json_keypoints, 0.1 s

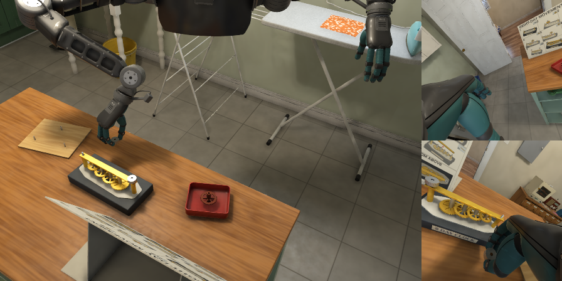R 417 -275 81, 0 0 -100, 69 -72 0, 18, tips 14 31 124, 24 64 125, 6 64 125, -10 43 56. L 381 467 377, 0 0 -100, -100 0 0, 96, tips 15 12 123, 21 -106 124, 4 -106 125, -13 -107 122. Base. Camera 1291 45 906, -73 0 -68, -3 100 3
{"right": {"points": [416.8, -274.8, 200.7, 403.6, -260.8, 80.8, 429.9, -288.3, 80.7], "thumb": [14.5, 30.9, 123.8], "index": [23.7, 63.5, 125.0], "middle": [5.9, 64.3, 124.7], "ring": [-10.0, 42.8, 55.8]}, "left": {"points": [381.3, 467.1, 497.4, 323.3, 467.2, 377.4, 439.3, 467.2, 377.4], "thumb": [15.0, 12.0, 123.1], "index": [21.1, -105.6, 124.2], "middle": [4.0, -106.2, 125.3], "ring": [-12.6, -106.9, 121.5]}, "base": [0.0, 0.0, 0.000]}

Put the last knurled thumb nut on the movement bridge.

{"right": {"points": [429.6, -286.9, 233.2, 420.5, -279.2, 113.2, 438.4, -294.0, 113.2], "thumb": [16.9, 47.7, 118.5], "index": [22.9, 55.4, 123.0], "middle": [5.5, 56.1, 121.8], "ring": [-9.9, 42.8, 55.7]}, "left": {"points": [381.3, 467.0, 497.4, 323.4, 467.1, 377.4, 439.4, 467.1, 377.4]}, "base": [-0.1, -0.2, 0.000]}
